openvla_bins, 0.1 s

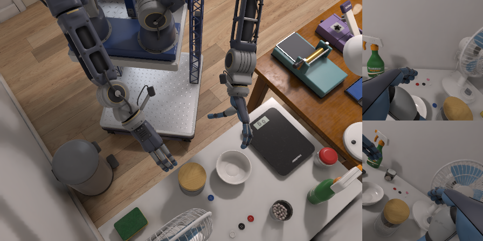R -50 78 874, 35 43 84, 48 69 -55, 81, tips 13 -26 93, 18 105 94, 3 106 95, -11 106 92. L 130 38 900, -62 75 24, -71 -66 23, 81, tips 13 26 93, 18 -105 94, 3 -106 95, -11 -106 91. Camera 1900, -3 -41 -91

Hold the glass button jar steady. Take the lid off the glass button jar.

136 135 131 128 114 124 255 128 128 128 128 128 128 128 128 128 128 128 128 126 142 133 125 132 134 255 128 128 128 128 128 128 128 128 128 128 128 128
